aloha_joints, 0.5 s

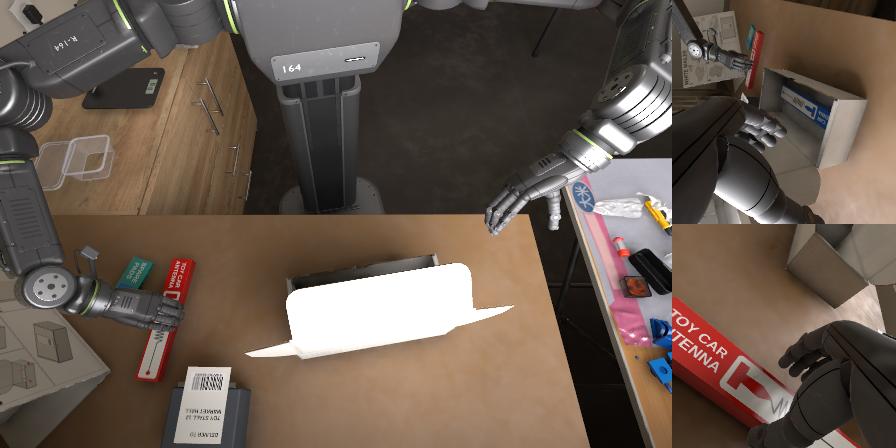R joints 80 72 -112 79 138 -53 -95, 449 -398 869, -1 0 -100, 25 97 0, 57, tips 13 4 105, 17 74 105, 3 74 105, -10 74 102, -23 74 92. L joints 85 77 -84 116 110 -56 -85, 477 248 1066, 54 -3 -84, 26 96 14, 75, tips 12 4 104, 18 -83 106, 3 -83 106, -11 -83 103, -23 -83 88. Torso joints 770. Base. Camera 676 -62 1560, -45 5 -89, 17 98 -3
[1.486, 1.336, -1.459, 2.016, 1.924, -0.972, -1.489, 0.93, 0.012, 0.004, 0.104, 0.018, -0.083, 0.106, 0.003, -0.083, 0.106, -0.011, -0.083, 0.103, -0.023, -0.083, 0.088, 1.396, 1.262, -1.959, 1.379, 2.412, -0.927, -1.661, 0.71, 0.013, 0.004, 0.105, 0.017, 0.074, 0.105, 0.003, 0.074, 0.105, -0.010, 0.074, 0.102, -0.023, 0.074, 0.092, 0.770, 0.000, 0.000, 0.000]

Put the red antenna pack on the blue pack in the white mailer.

[1.486, 1.337, -1.459, 2.018, 1.925, -0.972, -1.489, 0.93, 0.012, 0.004, 0.104, 0.018, -0.083, 0.106, 0.003, -0.083, 0.106, -0.011, -0.083, 0.103, -0.023, -0.083, 0.089, 1.322, 1.228, -1.945, 1.331, 2.451, -0.892, -1.723, 0.62, 0.013, 0.009, 0.105, 0.017, 0.071, 0.105, 0.003, 0.071, 0.105, -0.010, 0.071, 0.102, -0.023, 0.072, 0.091, 0.770, 0.000, 0.000, 0.000]
